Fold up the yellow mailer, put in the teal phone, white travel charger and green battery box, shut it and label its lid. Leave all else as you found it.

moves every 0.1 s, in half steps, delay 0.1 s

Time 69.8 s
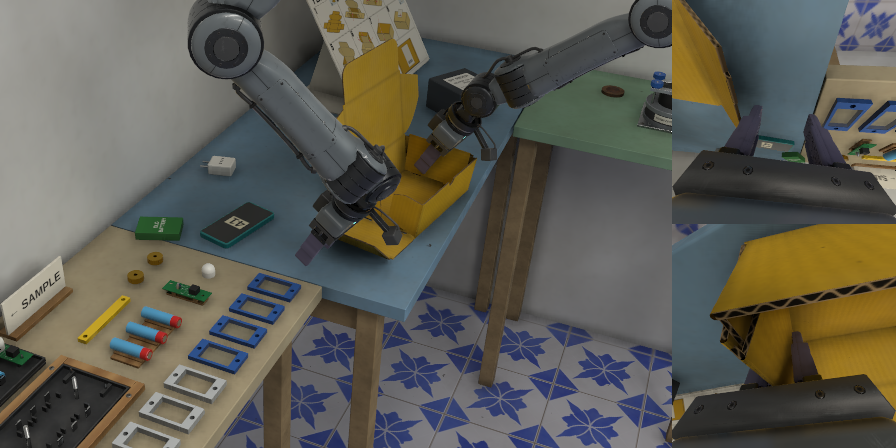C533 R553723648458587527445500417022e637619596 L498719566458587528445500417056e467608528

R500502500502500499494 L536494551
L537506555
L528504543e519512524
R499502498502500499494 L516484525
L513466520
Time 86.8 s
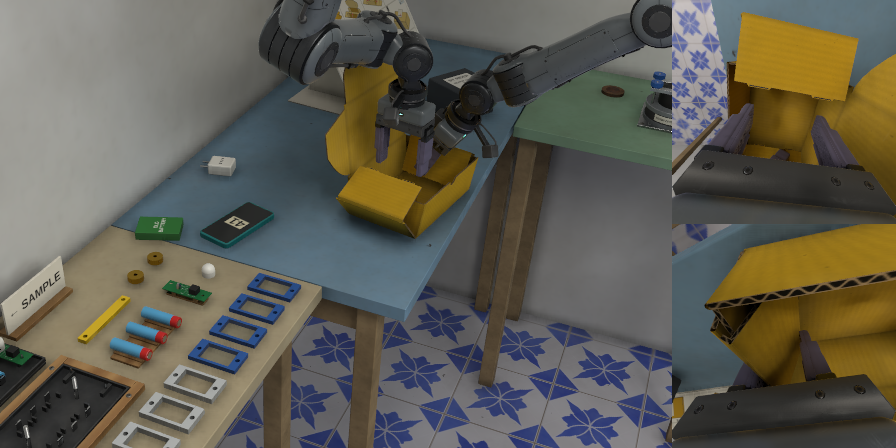C533 R554721647462589527446503416040e637618595 L538703609501600500417500555076e491618547

L477514469
L477506463
L480504468
L488508482
L495514495
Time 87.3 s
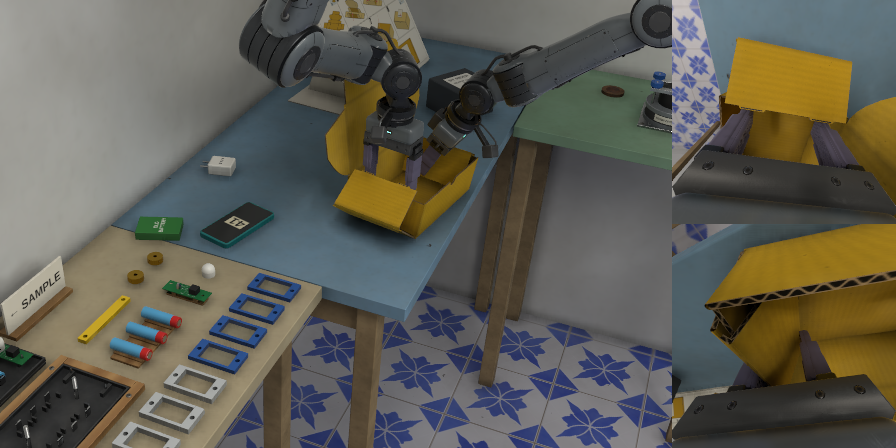C533 R554721647462589527446503416040e637618595 L532707602500600500416500555076e484617541

L500514500
L500512500
hold
L499514498
hold
hold
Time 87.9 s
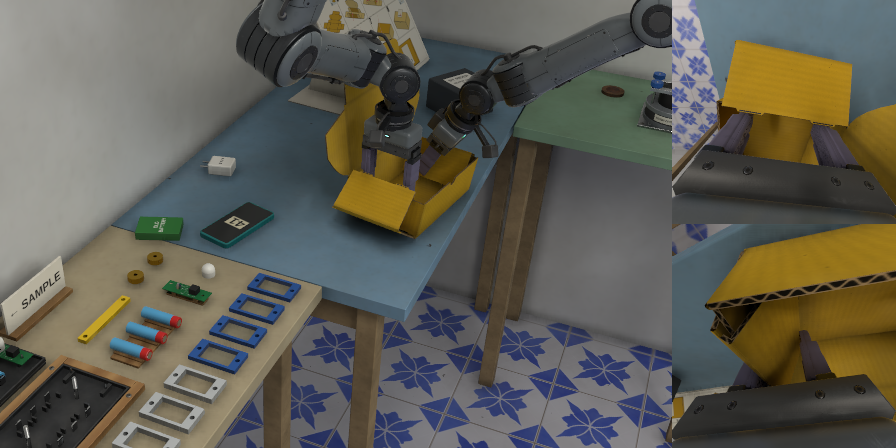C533 R554722647462589527446503416040e637618595 L532709601500600500417500555075e484616541

L499514498500500500494
L499516498
L499518498
L499520498
L499520496
L499518496498498499494
hold
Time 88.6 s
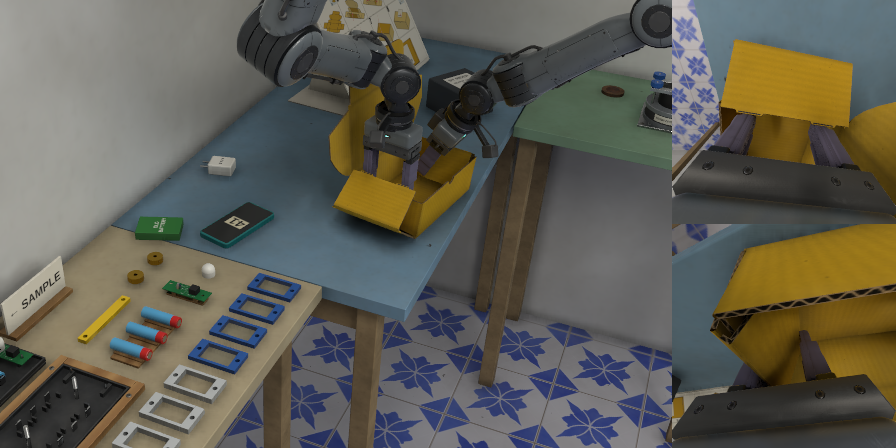C533 R554722647462589527446503416040e637618595 L532709601500600500417500555062e484616541

L499516496500500500494
hold
hold
R499504510500500506494
R499508518499502510500
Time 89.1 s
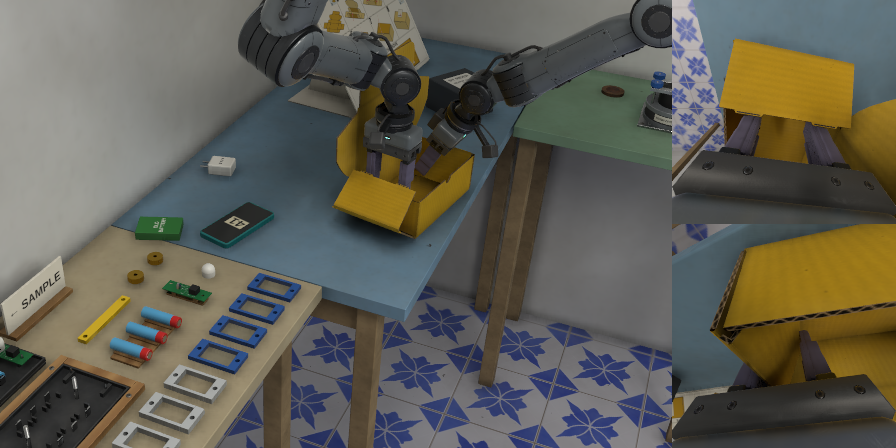C533 R554722647462588527446502416040e637618595 L532710601500600500416500555055e485617542

R502506515500502506500
L497512495501500498497
R502500501500500500494
hold
R502500501495498505494
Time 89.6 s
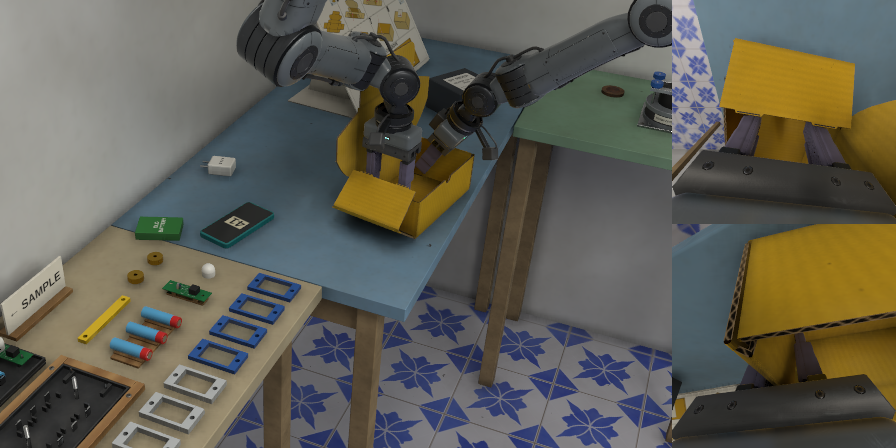C533 R554723649458587528445500417029e637619596 L532710601501600500416500555053e484616541

R501500502490496508500
R503500505485494508494
R503500505487496509500
R508500510502502499494
R510502511518506488500
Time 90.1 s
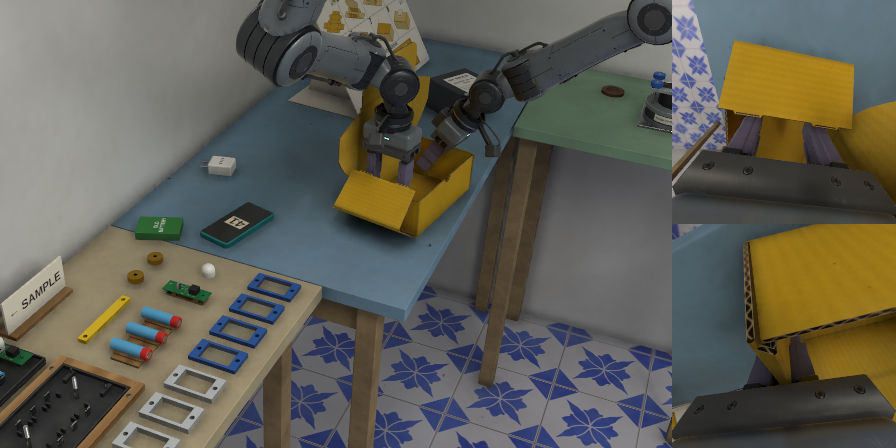C533 R554723650453586520447490415017e638619599 L532710602501600501416500555052e484616541

R508502508523506485500
R507504506523506485495 L496510493498500501500
R505504505518506488500
R503506503515506492495
R504512501512506493500 L498510493
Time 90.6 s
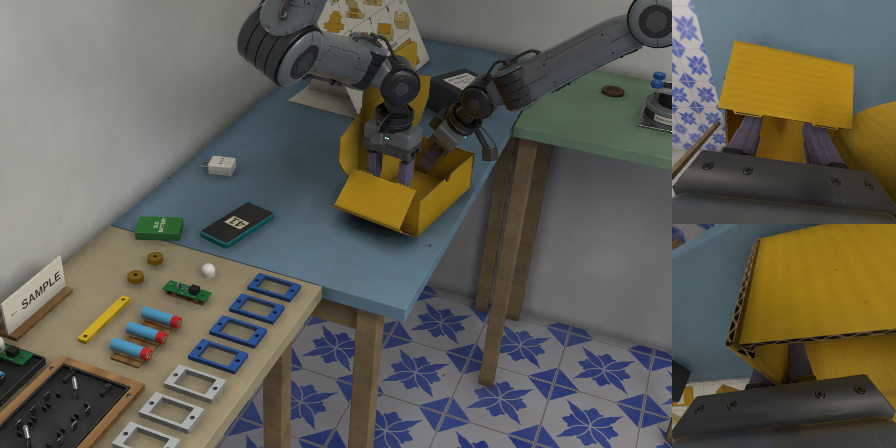C533 R555723651463586535444509418016e636619595 L532710602500600500416500555052e484616542

R502516499
hold
hold
hold
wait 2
R502512501507504496510
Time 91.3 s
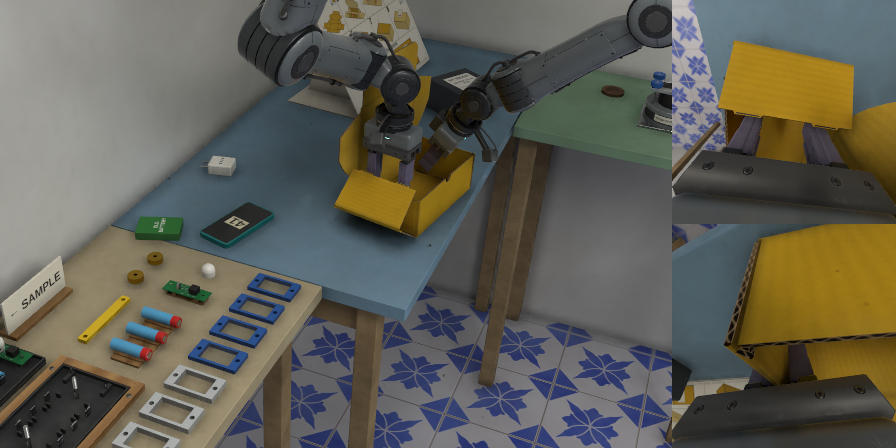C533 R556723651463586536444510418017e636619595 L532710602500600500416500555052e484616542

R502512501505504497500
R502516501503504497500
R500520500502502499500
R498520499502502501500
R498522499502502501494
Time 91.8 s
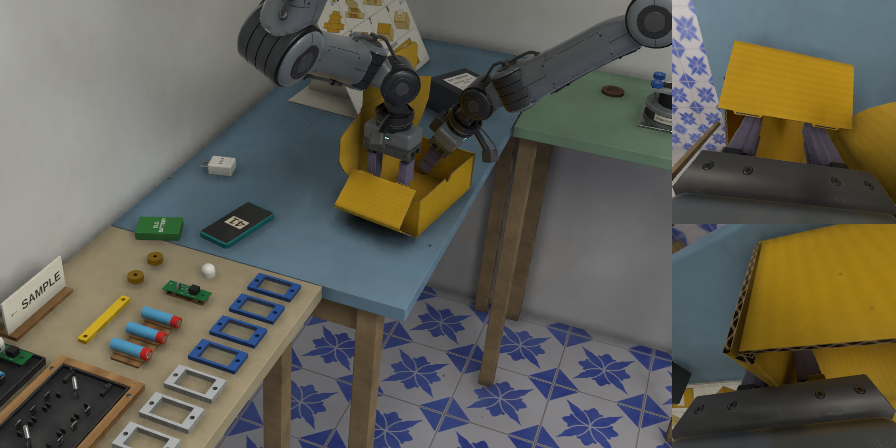C533 R556724651463586534444509418027e636619596 L532710602500600500416500555052e484616542

R498524499
R498526499
R498528499
R498528499
R498528501505502503497
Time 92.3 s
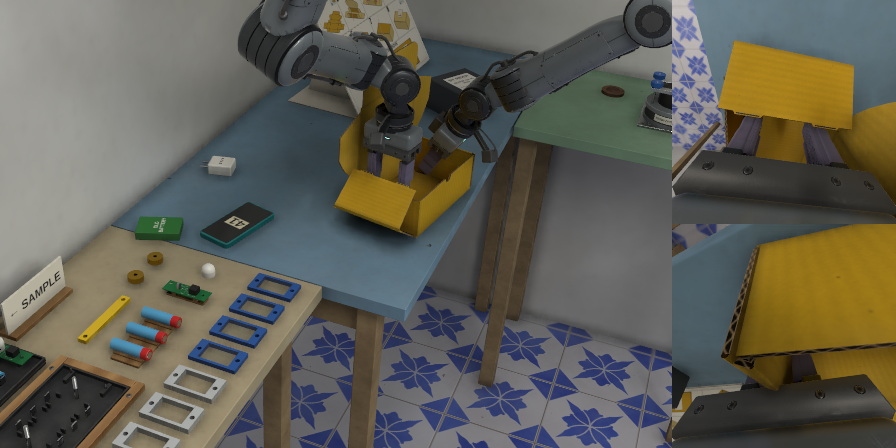C533 R556724651464587533444508417022e635619596 L532710602500600500416500555052e484616542

hold
hold
hold
hold
R499520504508502502494
R499514504
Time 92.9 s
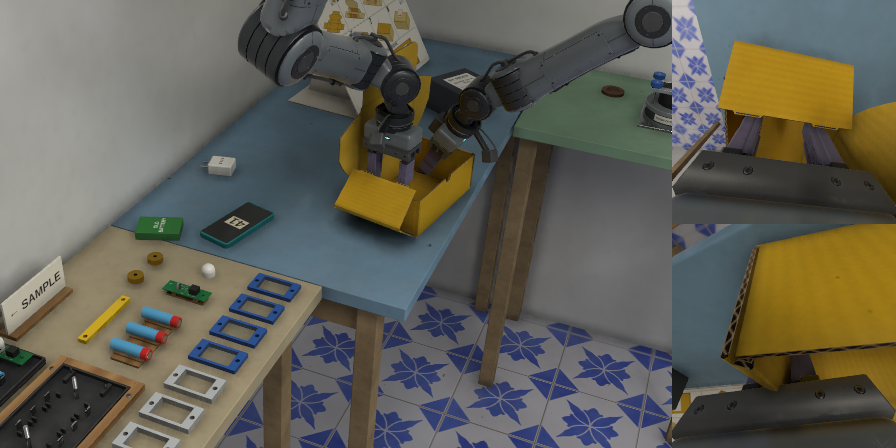C533 R556725651464588532444508417018e635619596 L532710602500600500416500555052e484616542

R499512504
hold
R499512504512502501494
R498512506515504498500
R500512506519504497500
R500512506522506495500
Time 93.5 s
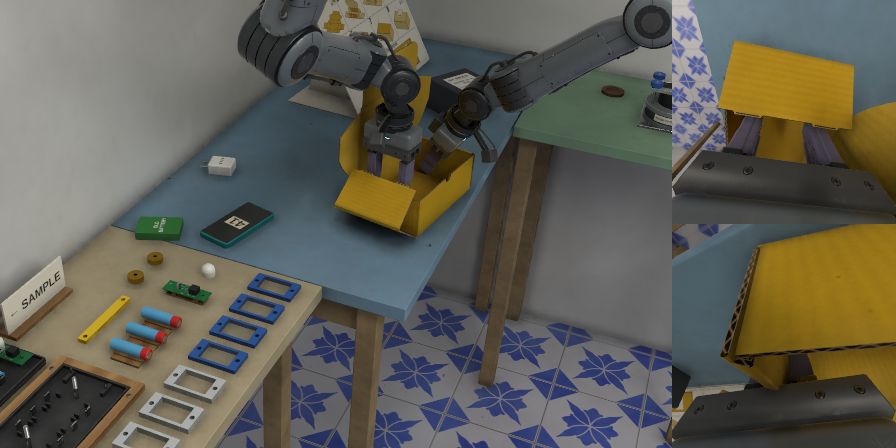C533 R556725651465588534444509418017e635619596 L532710602500600500416500555052e484616542

R500514506522508494500
R502516507522508494500
R502518509522510494504
R502520509522510495500
R502520509522508495504
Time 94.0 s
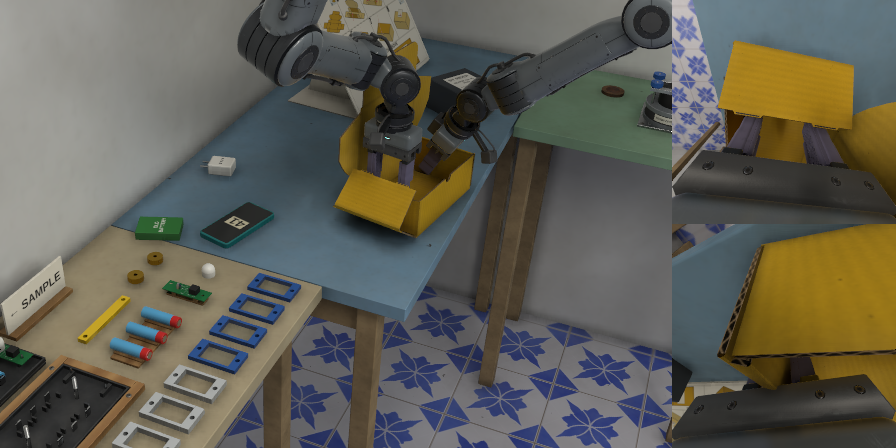C533 R556725651467587537444514418019e634619595 L532710602500600500416500555052e484616542

hold
R500520506519508497504
hold
hold
hold
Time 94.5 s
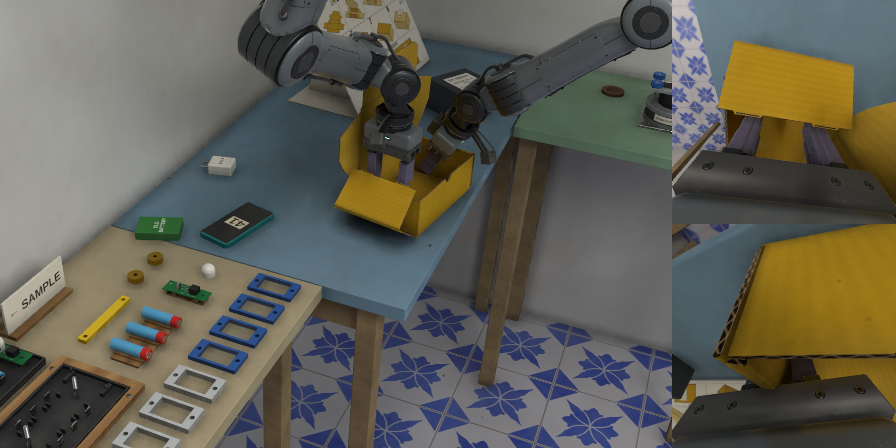C533 R556725652469587538445516418021e633619595 L532710602500600500416500555052e484616542

R500520506516508500510
R500522506515508500503
R498522501510504501500
R496522499507502504500
R496524499
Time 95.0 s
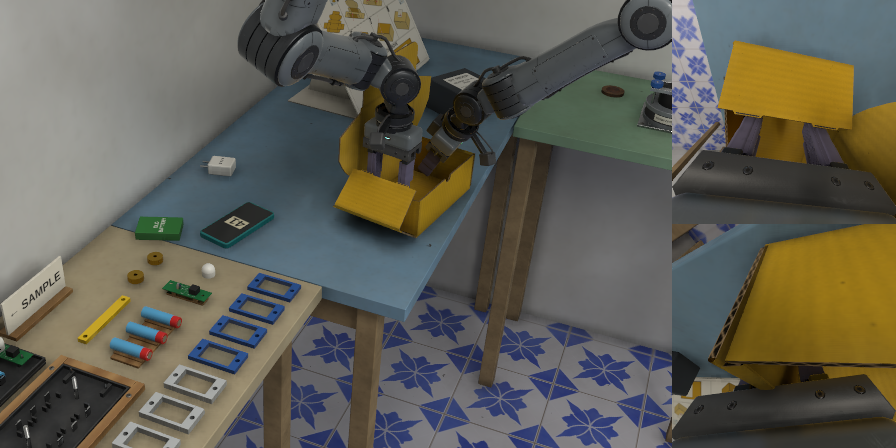C533 R557725652471586541443519420031e632620594 L532710602500600500416500555052e484616542

R499524502507502506500
hold
R499524502
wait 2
R499518502 L502496501500500500504
R498512501505502505500 L510480511
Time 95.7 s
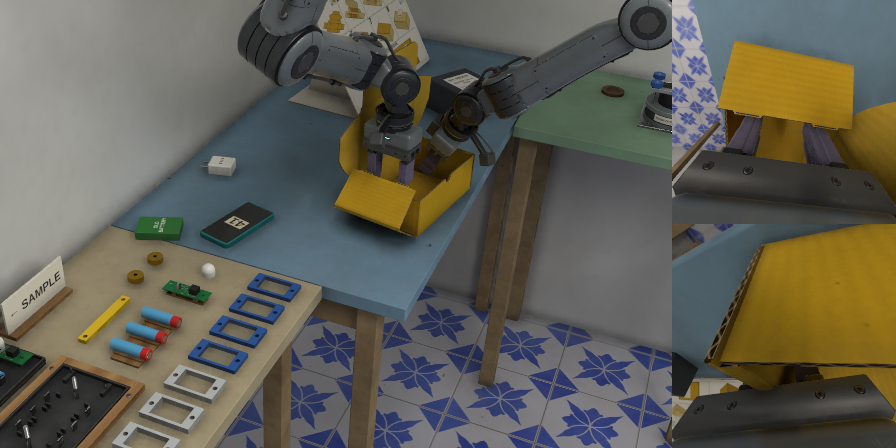C533 R556725652470586541443518420025e632620595 L532710602500600500416500555052e484616542

R498506501502502507500 L515460521
R498500501 L515448521502494501500
R498500501 L505444503509466506500
R498502499503500505500 L488448482518436511500
L468462465526422511500e435478439
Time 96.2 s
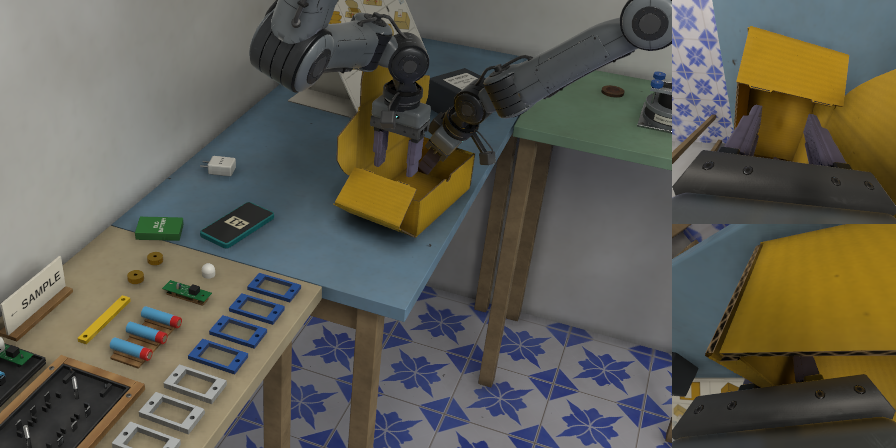C533 R556724652469586541443517420024e633620594 L535699605498600503411497546056e489618539

L455476461530420510500e400458465
L448488461532424504500e391444496
L453496460531428500500e401440523
L452502462532432498500
L458508462532438496500
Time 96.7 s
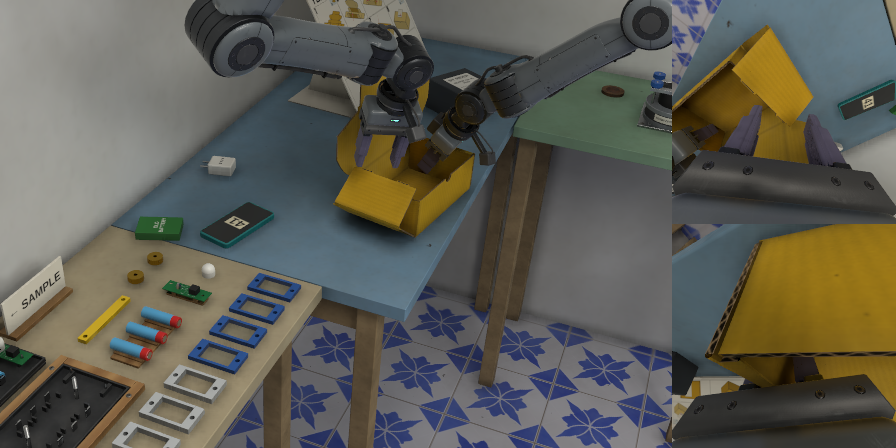C533 R556724652468585541443517420024e633619594 L523693595482596523405489472056e466607532

L460518463533438494500
L466534464537436491500
L473546468537442491500
L480550476524464494500
L490544483509484498500e525526478
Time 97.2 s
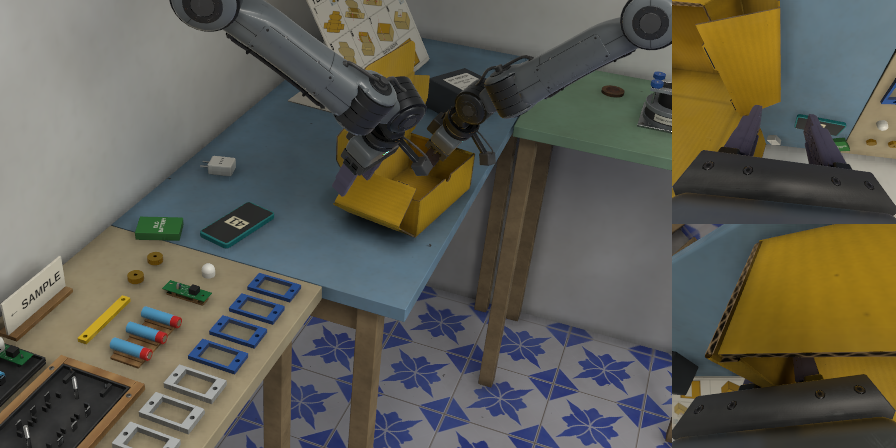C533 R556724652468585541443517420024e633619594 L513699586470587540437513424056e461601551

L496524491e514518477
L499508496
hold
hold
L516504525500502500500e513512489
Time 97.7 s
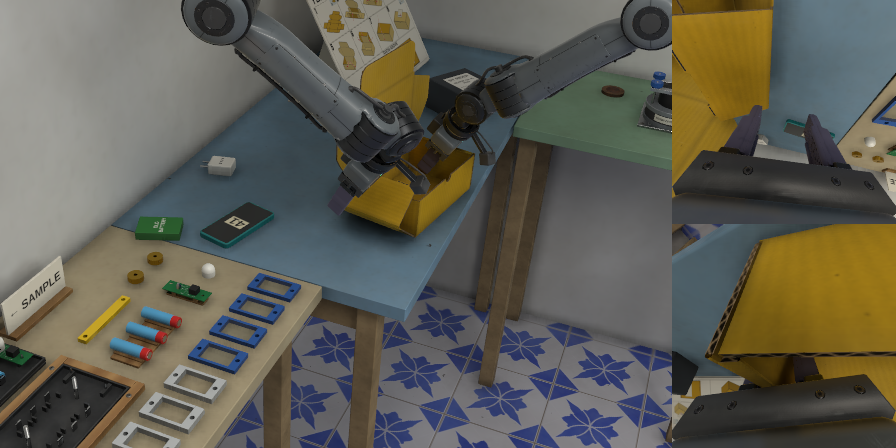C533 R556724652468585541442517420024e633619594 L511705584467585541443516420056e464604548

L528508551e526520488
L533510556
L533508554
L534506551
L534504551
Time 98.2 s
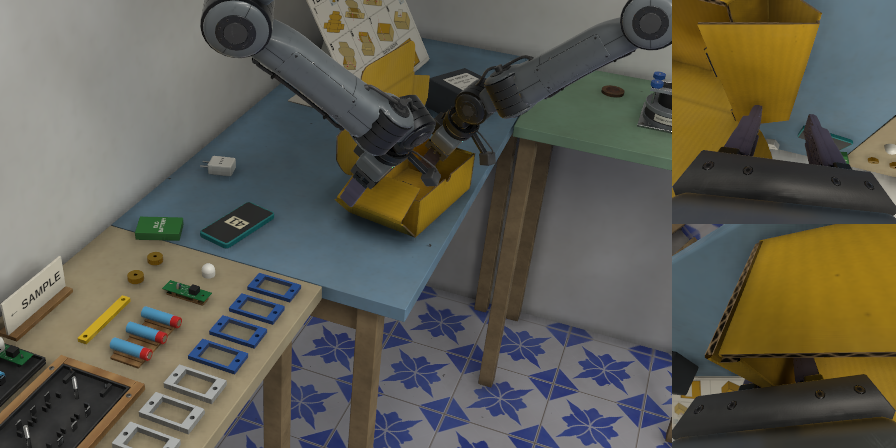C533 R556724652468585541442517420024e633619594 L518707596468585541442516420056e471609547

L529500545
L527498538
L524500535
L521502530
L512512518493498502500
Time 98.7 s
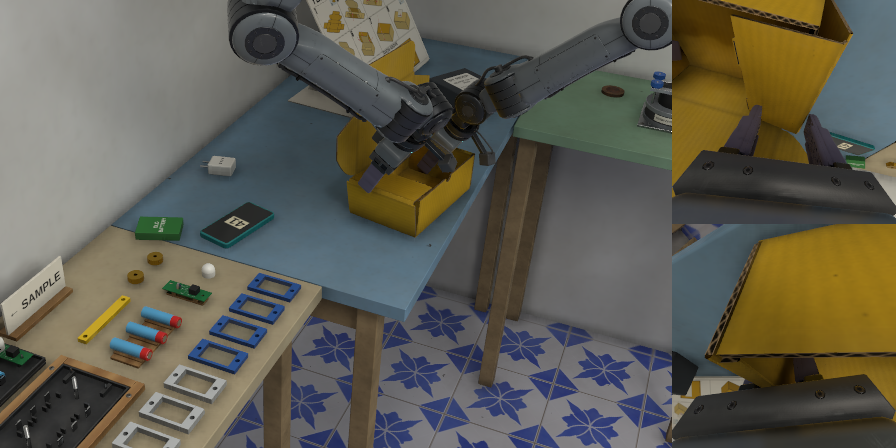C533 R556724652468585541442517420024e633619594 L526706607467585541442516420056e479612550

L505524505485496508500
L500532500483496510500
L500526500485496510500
L499526498490496506500
L501526498
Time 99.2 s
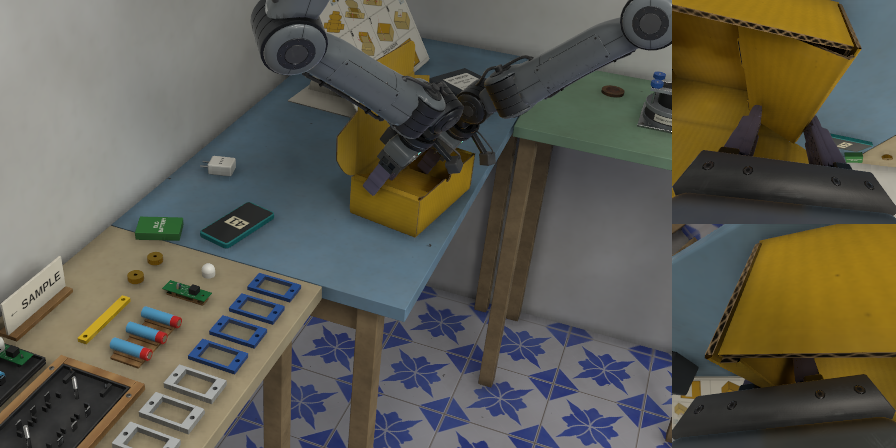C533 R556724652468585541442517420024e633619594 L528712610460587529444502417056e488616551

L501528498500500500500
L502532501
L501516502
hold
hold
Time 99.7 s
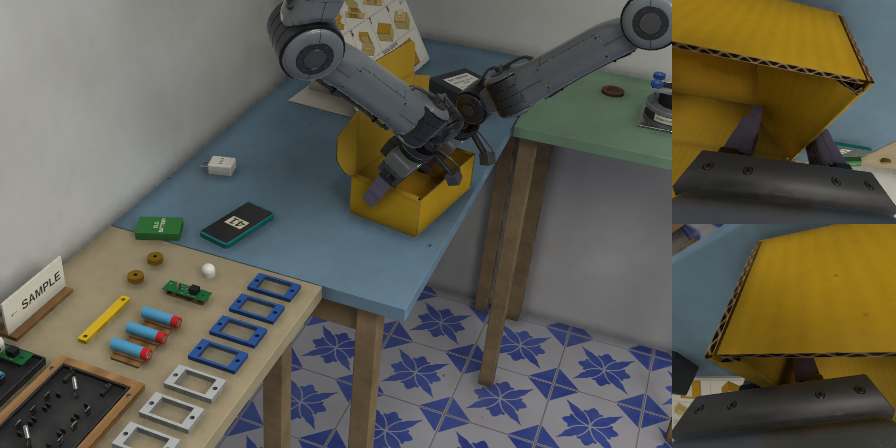C533 R556724652468585541442517420024e633619594 L528718609458587527444499417056e493618550

hold
L501502498500500500494
L497504497
L494508492e494498500
L491512487
L490516485500500500494
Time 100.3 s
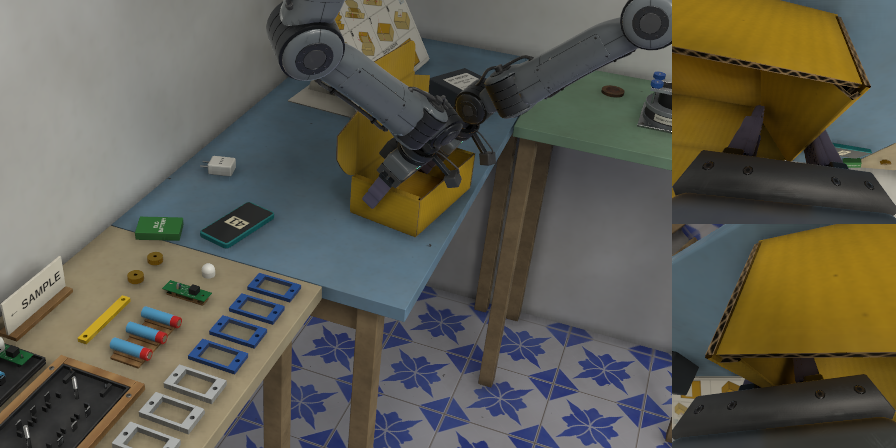C533 R556724652468585541442517420024e633619594 L527718609459587528444500417050e493617550

L490518483
L493516486500500500494
L494514490
L495508495500500500494
hold
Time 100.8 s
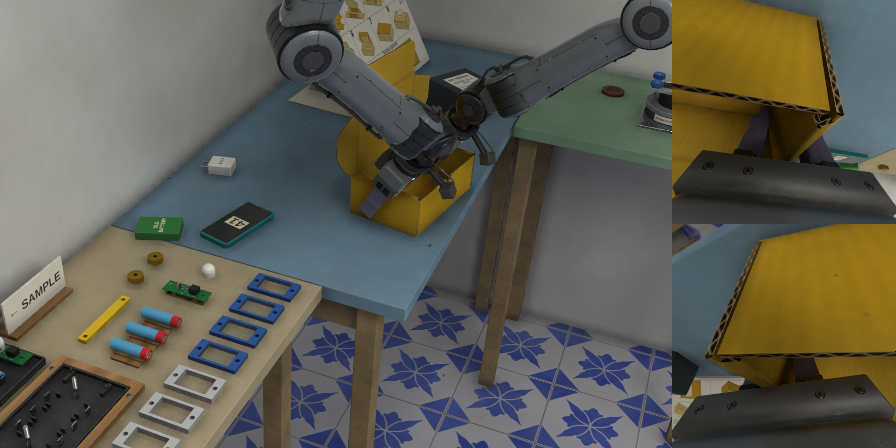C533 R556724652468585541442517420024e633619594 L525723605459587528444500417038e493618549

L498500499505502497494
L499500498512504493500
L497500495515504492494
L497500495512504493500
L496502493498498501494
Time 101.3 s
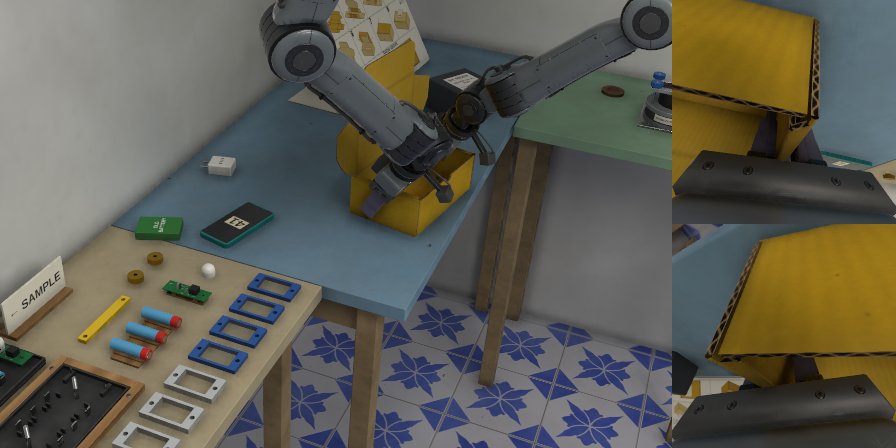C533 R556724652468585541443517420024e633619594 L525723605463586535443509419021e490617547

L494502490483494510500
R505506503502500501500 L496504491476494514494
L494504490475494516500
L496504493480494513495
L497506495485494510500
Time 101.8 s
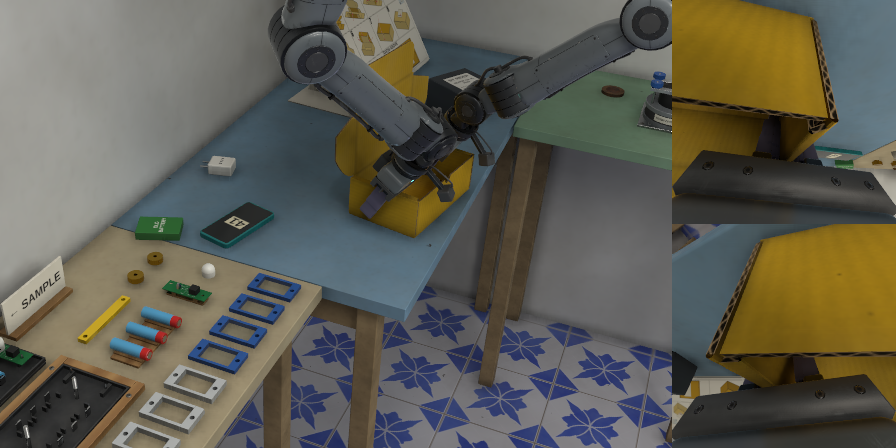C533 R555724652468585541443517420024e633619594 L524723604455587522446493416015e494618548

L496510499488496507494
L496514501490496508500
L496518501485494510500
L496522501482492514500
R504504501 L496526501482492512500
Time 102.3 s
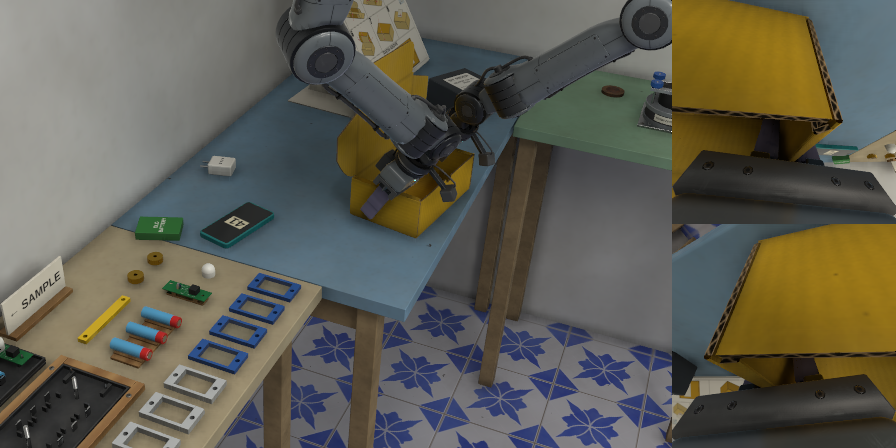C533 R555724652468585541443517420024e633619594 L524723603453586518447488416018e497619549

L496530501484492512494
hold
L496526501489494511494
R505500503500500500500 L505500503500500500500
L505498503
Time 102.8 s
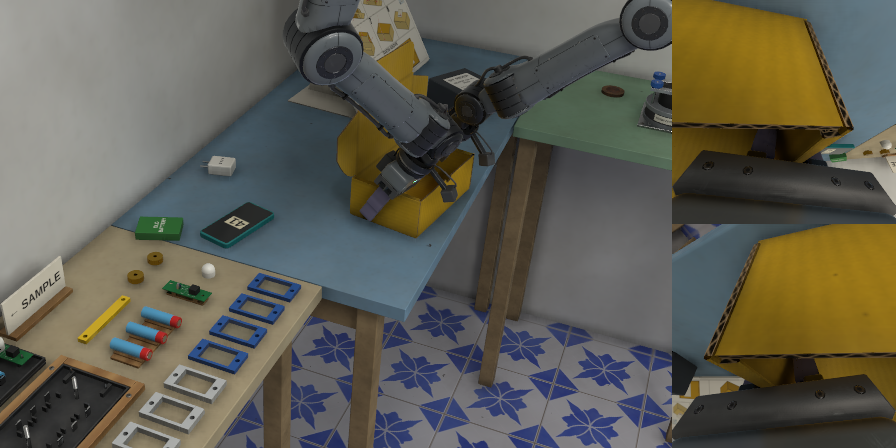C533 R555724652468585541443517420024e633619594 L524724603451586514448484416021e500619550

R502500501 L498500499497498505494
hold
L498500499494496507494
L496502501494496509510
L489504501495494511504
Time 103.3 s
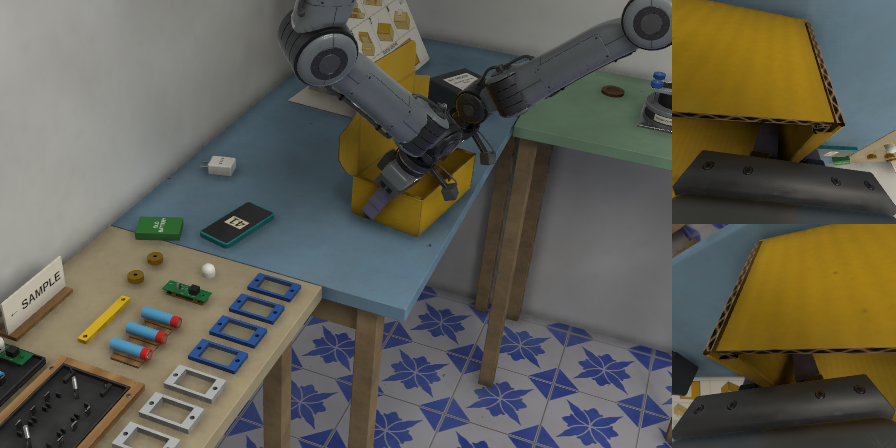C533 R556724652468586540443517420024e634619594 L525723603454587517447488416018e497619549

L487506501494494513500
L487508501492494514500
L492512500491494512500
R500502500 L494514498494496509500
L494518498496496507497
